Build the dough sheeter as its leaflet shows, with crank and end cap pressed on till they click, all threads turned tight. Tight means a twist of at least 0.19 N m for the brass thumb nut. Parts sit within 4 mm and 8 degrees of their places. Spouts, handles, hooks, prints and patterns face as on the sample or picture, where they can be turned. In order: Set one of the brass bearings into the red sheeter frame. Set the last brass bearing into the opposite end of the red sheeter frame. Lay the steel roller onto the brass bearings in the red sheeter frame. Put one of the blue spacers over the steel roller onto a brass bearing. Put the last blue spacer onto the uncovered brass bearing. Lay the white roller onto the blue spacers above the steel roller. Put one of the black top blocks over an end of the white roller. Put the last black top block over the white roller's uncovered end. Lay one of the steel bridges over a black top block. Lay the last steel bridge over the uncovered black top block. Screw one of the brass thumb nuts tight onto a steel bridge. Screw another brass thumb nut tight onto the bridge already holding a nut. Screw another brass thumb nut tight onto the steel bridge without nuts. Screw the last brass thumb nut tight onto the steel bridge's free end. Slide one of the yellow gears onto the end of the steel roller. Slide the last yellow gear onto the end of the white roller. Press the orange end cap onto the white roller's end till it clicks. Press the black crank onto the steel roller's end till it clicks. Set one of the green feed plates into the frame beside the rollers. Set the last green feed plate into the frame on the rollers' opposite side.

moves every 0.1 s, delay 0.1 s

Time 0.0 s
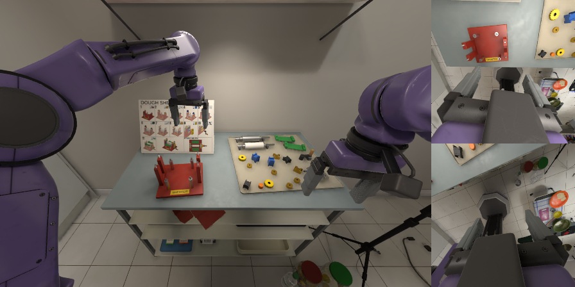C537 R565574298500600500599500483094e620539238 L478566362500600500598500483094e442520286 E510537

hold
B505500506
B518500520
L499500501 B535501539
R499502506 B549502555
B555503562
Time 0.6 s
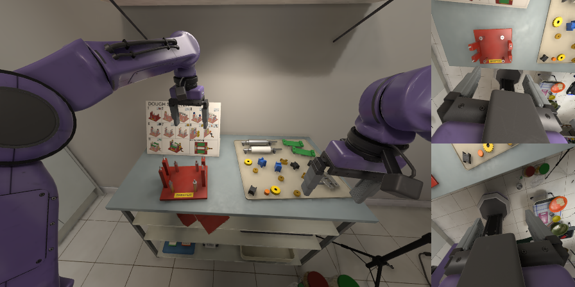C537 R565574299500600501599500483094e620539235 L478565362500600501598500483094e443520287 E510537

L498503504 B552503558
R498499499 B542502547
B526501528
L501496494 B510500513
R502498494 B501500514
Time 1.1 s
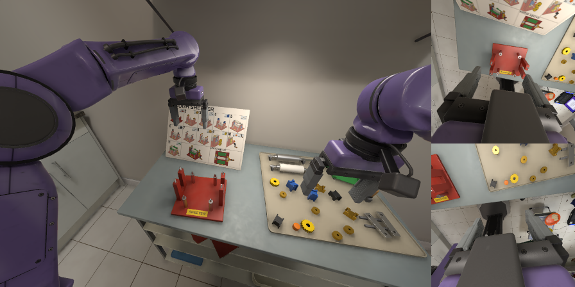C538 R565574298500600500599500483094e620539237 L478566361500600499598500483094e442520285 E510537

B499500530
R499499499 B500500549
L496502503 B500500563
B501500572
R499500500 B501500575
